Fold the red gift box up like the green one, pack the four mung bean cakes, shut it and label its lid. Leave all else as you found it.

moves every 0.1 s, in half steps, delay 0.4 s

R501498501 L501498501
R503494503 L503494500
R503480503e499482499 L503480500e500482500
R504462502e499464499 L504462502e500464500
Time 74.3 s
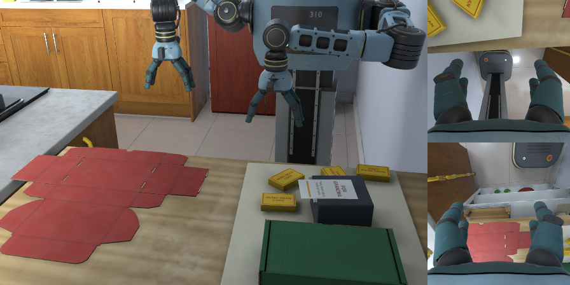C525 R462615586500600500596500472112t519434631i519566631m481566631r481434631e460536659 L535624537500600500404500528112t519566631i519434631m481434631r481566631e611577532

R503444500e499450499 L503446503e500450500
R504436502e500448500 L503438503e497444500
R501440501e500448500 L501440501e497444500
R501446501e499450499 L501446501e499448501
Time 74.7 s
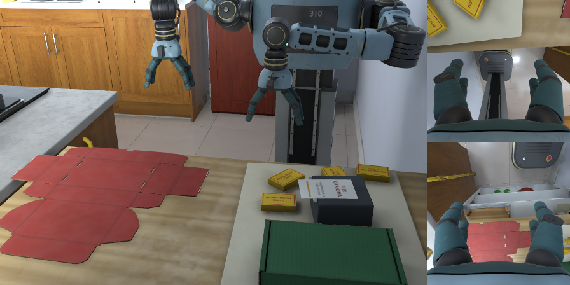C525 R462613586500600500596500472112t519434631i519566631m481566631r481434631e460536660 L535622537500600500404500528112t519566631i519434631m481434631r481566631e611577532

R501456501e496452496 L501456501e500454500
R504470502e494460494 L503472500e500466500
R504486502
L504496502
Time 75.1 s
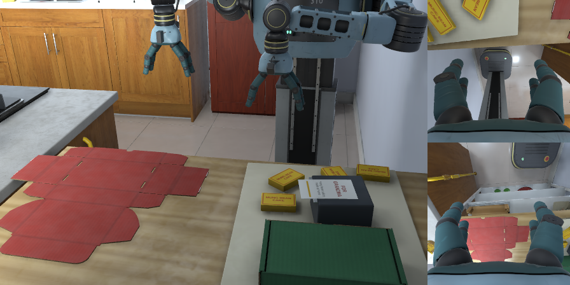C525 R462603586500600500596500472112t519434631i519566631m481566631r481434631e460527660 L535612537500600500404500528112t519566631i519434631m481434631r481566631e611567532

hold
hold
hold
B500500499
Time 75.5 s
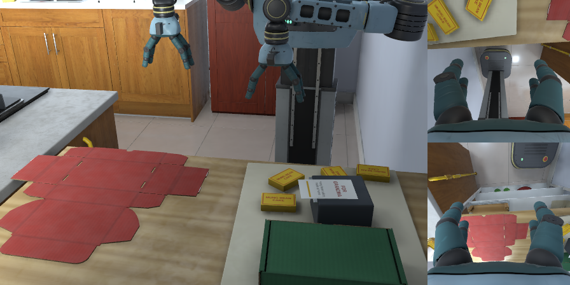C525 R462598586500600500596500472112t519434631i519566631m481566631r481434631e460519659 L535607537500600500404500528112t519566631i519434631m481434631r481566631e611560532

B502499491
B506496477
B510494462
B513492450
B516490440
R500500503 B517488433
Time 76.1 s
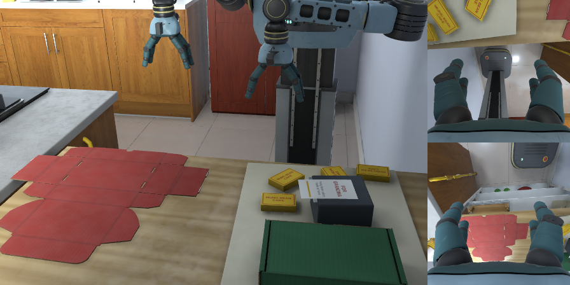C525 R462597587500600500596500471112t519434631i519566631m481566631r481434631e460519660 L534606537500600500404500529112t519566631i519434631m481434631r481566631e610560532

B518487429
B517488430
B516489434
B515490441
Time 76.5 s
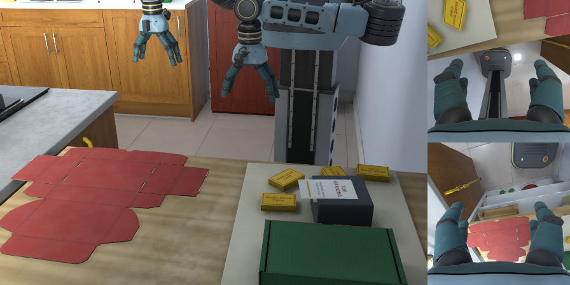C525 R451598599500600500591500457112t519434631i519566631m481566631r481434631e460519672 L516607539500600500410500543112t519566631i519434631m481434631r481566631e590560523

B513492451
B509494463
B505496478
hold
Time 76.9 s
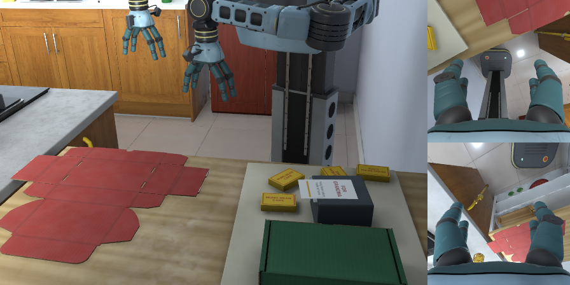C525 R439598621500600500579500439112t519434631i519566631m481566631r481434631e464519690 L489607548500600500421500561112t519566631i519434631m481434631r481566631e559560516

hold
hold
hold
hold
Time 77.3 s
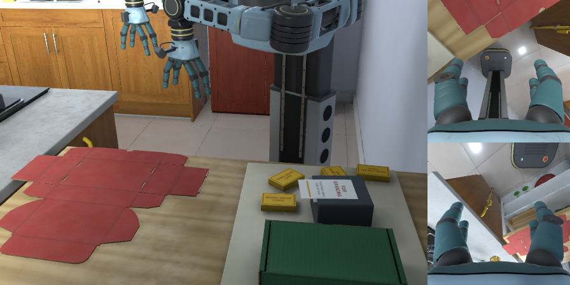C525 R434598633500600500572500430112t519434631i519566631m481566631r481434631e467519699 L476607555500600500428500570112t519566631i519434631m481434631r481566631e541560516

hold
hold
hold
hold
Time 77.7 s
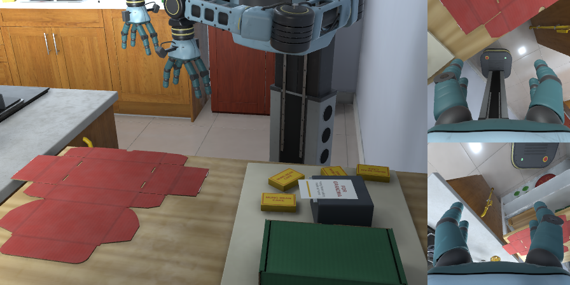C525 R435597633500600500572500430112t519434631i519566631m481566631r481434631e467519699 L477606555500600500428500570112t519566631i519434631m481434631r481566631e541560516

hold
hold
R521508493495486486500t500508500i500492500m500492500r500508500 L516508502516490493500
R540518487488470470500t500512500i500488500m500488500r500512500 L530516505531480489500
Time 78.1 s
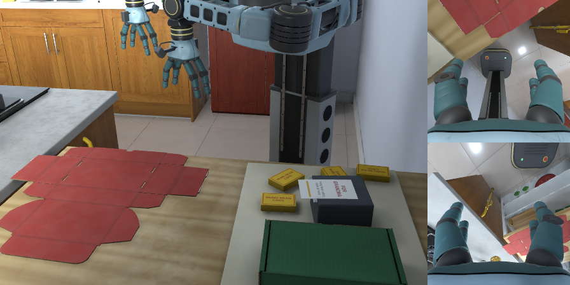C525 R435598633500600500572500430112t519434631i519566631m481566631r481434631e467519699 L476606555500600500428500570112t519566631i519434631m481434631r481566631e541560516

R553526477480458459500t500511500i500489500m500489500 L537522506546470484500
R556526469473452454500t500511499i500489499m500489499r500511499 L538522511554466481500
R556524460463450452500t500511500i500489500m500489500r500511500 L532518513560462479500
R555520453453450451500t500511500i500489500m500489500r500511500 L528512515564458477500
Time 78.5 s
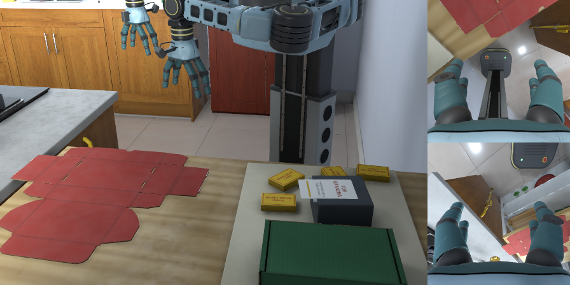C525 R435598633501600500572499431112t519434631i519566631m481566631r481434631e466520699 L476606555500600501428500570112t519566631i519434631m481434631r481566631e542561515

R552514445442450453500t500501500i500499500m500499500r500502500 L521504516568454479500
R547506439430454459500t500507500i500489500m500489500r500511500 L512496513571452479500
R537498429419460464500t500504500i500496500m500496500r500504500 L503484506573448480500
R527492421410468470500r500504500 L493474498575444480500
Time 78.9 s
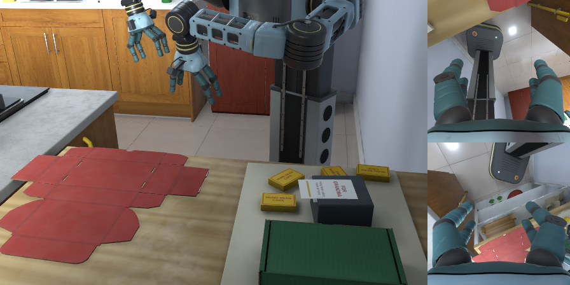C525 R444602629527596491584472453086t519449631i519552631m481552631r481448631e460530701 L482610558507595529416490554112t519566631i519434631m481434631r481566631e549570511

R512488414403478479500t500505499i500493499m500493499r500508499 L479464487577440482500
R496484409398490489500t500513498i500480497m500480497r500520497 L467456474578438483500
R477480406397504499500t500499500i500499500m500499500r500500499 L454450455580434485500
R460478406399518508500i500505500m500505500r500495500 L445444439580430485500
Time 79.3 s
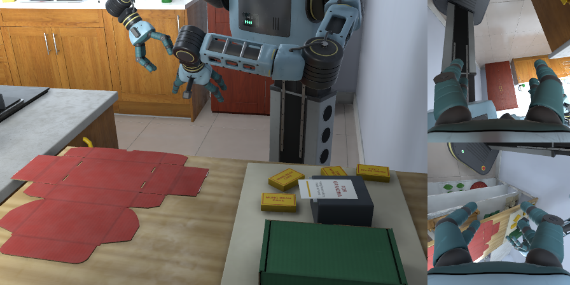C525 R453604618558576471579439496070t519457631i519543632m481543632r481457631e453543700 L485610561505574567404486522112t519566631i519434631m481434631r481566631e559580510

R441478407402532516500t500493501 L437440417581428486500
R424480406409544523500 L433440398581426486500
R406484410419556528500 L433442375582424488500
R392490416431566530500m500501500 L437448359585424488500
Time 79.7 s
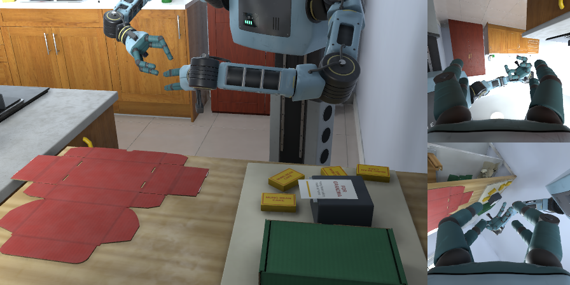C525 R455601602571542444568442544048t519467630i519531630m481531630r481469630e448555697 L480603559480536591402496480112t519566631i519434631m481434631r481566631e568590511

R380496424446576533500 L443458342588424488500
R371502432458582532500 L450470332588424488500
R364510442474584528500 L461486324592424486500
R360518452487584524500 L473502321594426485500
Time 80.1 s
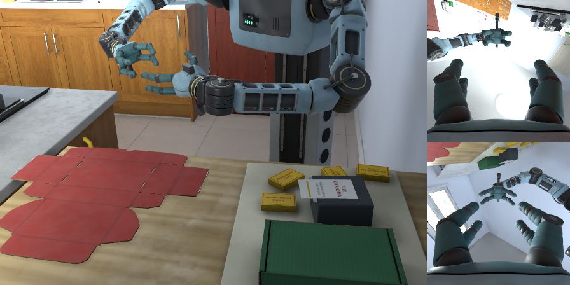C525 R441596582552501415584484552063t519460631i519540631m481540631r481461631e444565692 L466590540437491578424528442112t519566631i519434631m481434631r481566631e575597514

R361528462500582517500 L487522327597430485500
R365538472510578510500 L498542336599432485500
R375548479520572500500 L509564356602436485500
R386556485526566492500 L517582376604438484500
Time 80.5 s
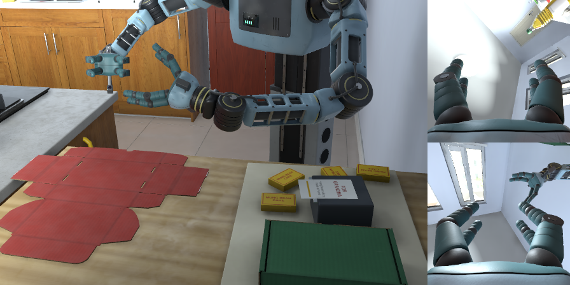C525 R418596569511480403599512509064t519460631i519540631m481540631r481461631e444578686 L455584510410468530456567440112t519566631i519434631m481434631r481566631e577604519

R403564488531556484500 L522600407605444483500
R420570491536546477500 L524610438604450481500
R441576493537536470500e565582397 L522618476605456480500
R459578492538528464500 L518616510605462480500
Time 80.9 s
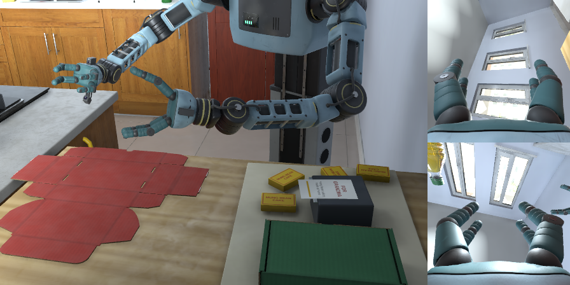C525 R392602562468482407591520464064t519460631i519540631m481540631r481461631e448594678 L454590478407477473482596479112t519566631i519434631m481434631r481566631e575609525

R480578488535518458500 L516610546604470478500e457504530
R497572486532510455500 L513602574600476477500e458500526
R516564482529502455500 L508588598594484477500
R532556478526496455500 L506572616590490475500
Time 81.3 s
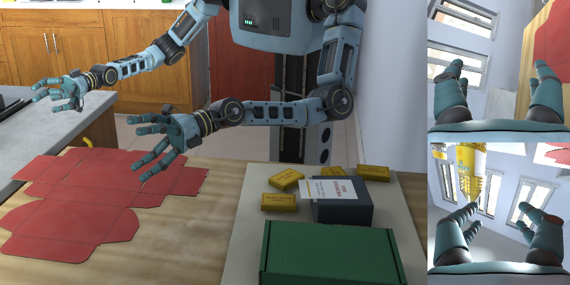C525 R376614560442505419580520444064t519460631i519540631m481540631r481461631e457610663 L458611464420516442491592538112t519566631i519434631m481434631r481566631e569613532

R543546475522490457500 L503552627584496478500
R553540474518486458500 L503534633578502478500
R559530474514482459500 L503518630570506480500
R557522476511482465500 L504506620560508482500
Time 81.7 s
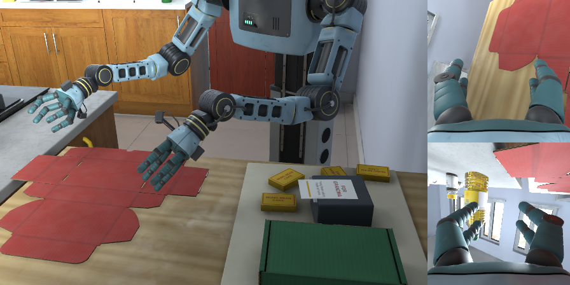C525 R375629557442536427580511441064t519460631i519540631m481540631r481461631e461614651 L461631475434559454491555583112t519566631i519434631m481434631r481566631e562614538

R540510484508486476500 L502498581540506487500
R521504493 L502496540
hold
L501496501
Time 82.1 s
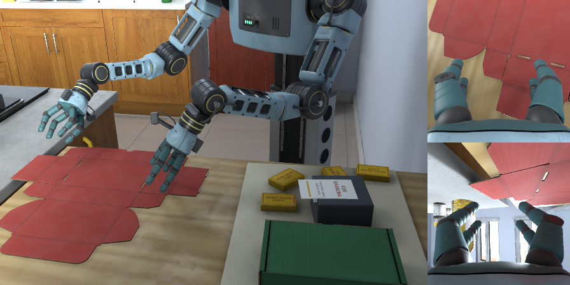C525 R383638552460558429585495448064t519460631i519540631m481540631r481461631e458611647 L462640498444582489495510599112t519566631i519434631m481434631r481566631e556614543

hold
hold
hold
R503496500 L503498500
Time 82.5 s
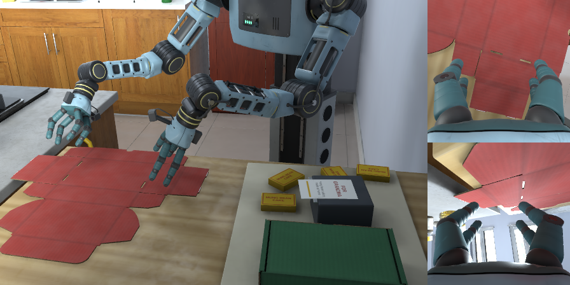C525 R389640550471564429587488453064t519460631i519540631m481540631r481461631e457610645 L462641509449586505497492600112t519566631i519434631m481434631r481566631e553613545

R504496502
L504498502
hold
hold
L503498500
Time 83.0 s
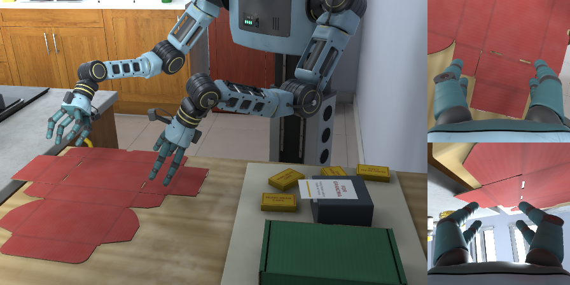C525 R389640550471564429587488453064t519460631i519540631m481540631r481461631e457610645 L462640509449586505497493600112t519566631i519434631m481434631r481566631e553613545

hold
R501496499e507504487
R500492497499500501500e519510474
R500492497e532516455
R500498500e539518449
R504504502e535514456
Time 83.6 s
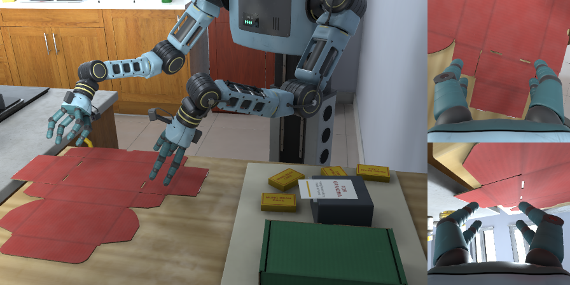C525 R389639550471564429587488453064t519460631i519540631m481540631r481461631e457610646 L462640509449586505497493600112t519566631i519434631m481434631r481566631e553613545

R504504502501502499500e520508472
hold
hold
hold
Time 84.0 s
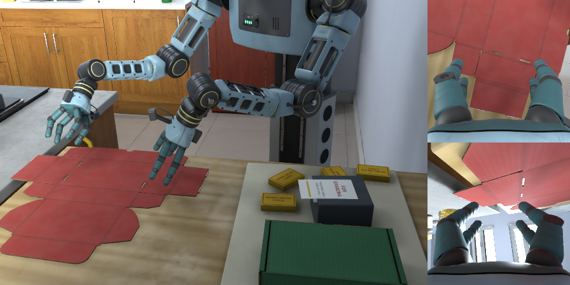C525 R388638550471563428588488453064t519460631i519540631m481540631r481461631e462613640 L462640509449586505497493600112t519566631i519434631m481434631r481566631e553613545

R506522497501498501500 L506522500
R507542496 L510542499501498501500
R507548496 L510550499
R504540499 L507540502500498500500
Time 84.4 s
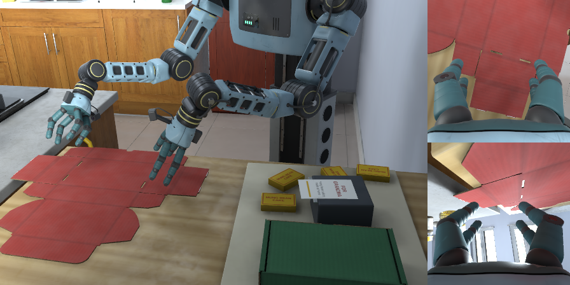C525 R388639550471564429587487453064t519460631i519540631m481540631r481461631e464614637 L462640509449586505497493600112t519566631i519434631m481434631r481566631e553614545

R504524499 L503522503
R504510499499498501500 L500510506
R510504496 L500502508
R511502495 L501500513
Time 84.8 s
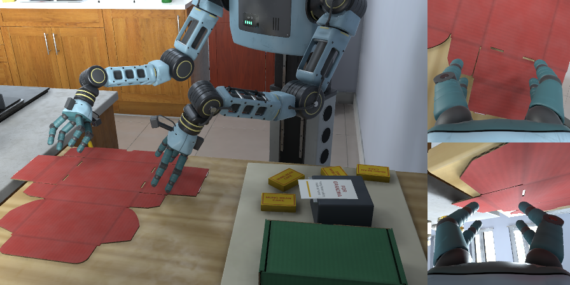C525 R389645549471564429588488453064t519460631i519540631m481540631r481461631e465614636 L463646509449586505496492600112t519566631i519434631m481434631r481566631e555615546

R518502499 L509498519
R525502509 L519500526501498499500
R536502521 L535498536500496497500
R545502529t501502500 L547500543500496497500
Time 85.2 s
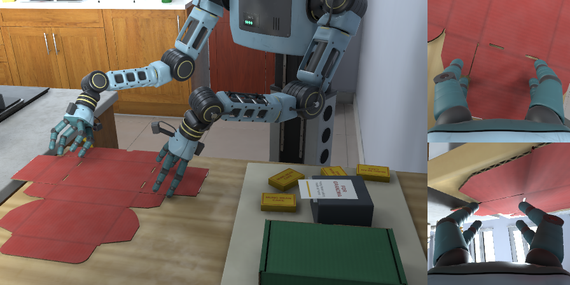C525 R389648549471563429588489454065t518459631i519540631m481540631r481461631e465615636 L463649510449586505496492600112t519566631i519434631m481434631r481566631e555615547

R550502535e539524532 L553500549500496497500
R550502538 L554500551502496496500
R549502536t502502500 L553500549502496496500
R547502532500500497500 L550500546501496499500m500502501
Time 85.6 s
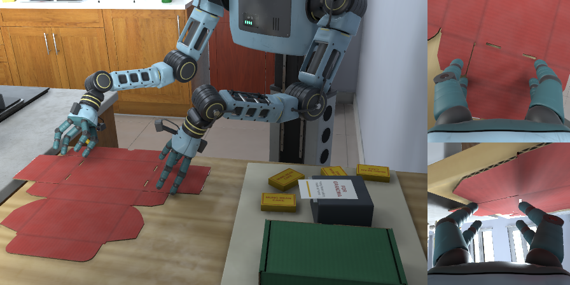C525 R392648549471563428588489454065t518459631i519540631m481540631r481461631e468617639 L465649513449586504495492600112t519566631i519434631m481433631r481566631e558618550

R542502529 L544500541501496499500
R535502525 L539500535500496500500
R526502519 L528500526
R520502512 L519500517
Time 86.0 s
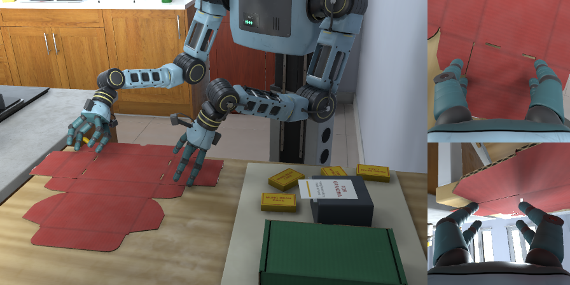C525 R401648556471563428588489454064t518460631i519540631m481540631r481461631e475621645 L475649522451587503492493599112t519566631i519434631m481433631r481566631e567622557

R513500507 L511496509
R506494506t500501500 L506492503501500499500
R500474506t499500500 L506476497e496498487
R497460508t499499500 L506462494
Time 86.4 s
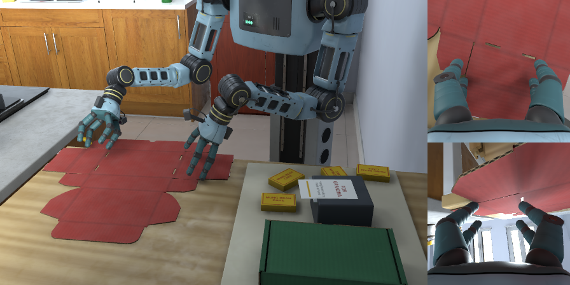C525 R407648560471563429588489454064t519460631i519540631m481540631r481461631e480623651 L482649529451587501490493599112t519566631i519434631m481433631r481566631e573625562

R498466507 L507466496m500500499
Lm500499500
R501494501
Lm500499500
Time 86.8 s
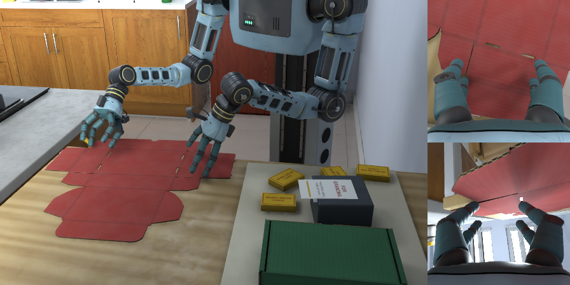C525 R408647562471564429588488454063t519461631i519540631m481540631r481461631e480623652 L483647530451587501489493599112t519566631i519434631m481434631r481566631e574625562

hold
R510498502499498501500t500494500i500506500m500506500r500494500e509502497 L503498494t500494500i500506500m500506500r500494500
R547498505493488507500t500482500i500517500m500518500r500482500e533508521 L506498469498502507500t500488500i500512500m500512500r500488500
R592500509488478514500t500482500i500520500m500520500r500479500 L513496441497504514500t500488500i500512500r500488500
